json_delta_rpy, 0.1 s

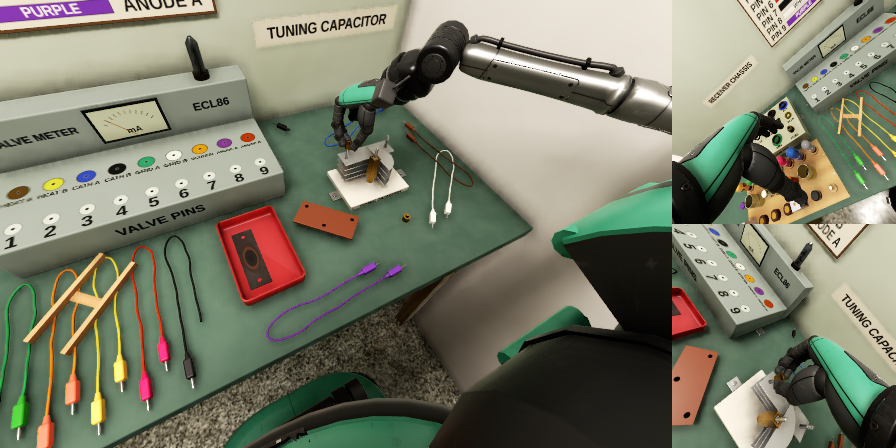R 505 -287 913, 2 2 -100, 91 41 3, 7, tips 15 37 124, 23 59 125, 6 58 125, -10 42 58, -22 41 53. L 320 378 1071, 0 0 -100, -100 0 0, 96, tips 15 12 123, 21 -106 124, 4 -106 125, -13 -107 122, -28 -104 102. Base. Head -28 47. Camera 133 -37 1261, 49 -32 -81, -46 -89 7

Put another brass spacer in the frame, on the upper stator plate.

{"right": {"position": {"x": -0.4, "y": -0.2, "z": -2.5}, "grip": 0.00}}
